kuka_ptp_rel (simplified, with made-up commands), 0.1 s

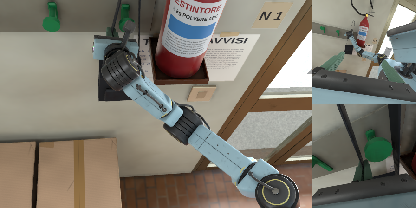R joints 60 47 -6 86 -22 -103 -133, 454 -679 1509, 15 -92 -37, -98 -10 -15, 3. L joints 67 31 -11 118 -58 72 -5, 304 92 1629, -12 -99 -7, -99 12 1, 110. Torso joints 549. Camera 432 -22 2224, -12 -51 -85, -99 2 13

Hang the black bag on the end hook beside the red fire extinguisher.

R: PTP_REL {A1 -1.66, A2 0.42, A3 0.83, A4 -0.29, A5 0.52, A6 1.21, A7 0.89}
R: GRIP(4.3)
